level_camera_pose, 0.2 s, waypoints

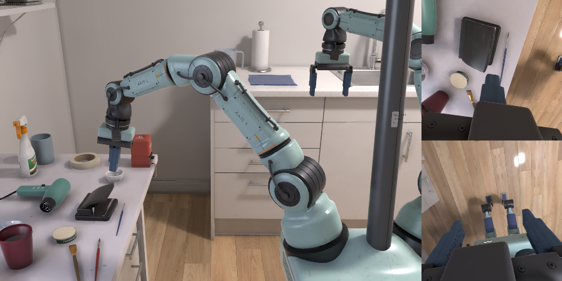R 374 329 1275, 0 100 0, 100 0 -2, 94. L -286 505 1097, -17 99 -1, 99 17 -2, 0. Camera 670, 0 36 93, 100 0 0
R593582569500600500600500498094 L428626524483599499599517498000

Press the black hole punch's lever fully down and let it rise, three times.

L424633529480598500598520498000
